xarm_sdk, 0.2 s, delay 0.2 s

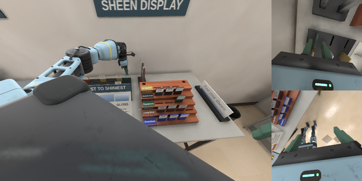R 317 -235 344, 0 0 -100, 1 -100 0, 110. L 587 469 122, 10 -13 -99, -79 -61 0, 31. Base. Head 33 47. Camera 84 44 588, 57 38 -73, 55 -83 0
right.set_servo_cartesian([317.2, -235.1, 344.4, -179.8, 0.0, 0.5])
right.set_gripper_position(850)
left.set_servo_cartesian([586.7, 469.0, 121.8, 179.9, -9.6, -52.2])
left.set_gripper_position(241)
base.move(0.0, 0.0, 0.0)
head.move(33.5, 47.2)

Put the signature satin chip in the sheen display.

right.set_servo_cartesian([317.3, -235.3, 344.3, -179.8, 0.0, 0.5])
left.set_servo_cartesian([587.6, 469.1, 111.3, 180.2, -9.4, -52.2])
left.set_gripper_position(246)
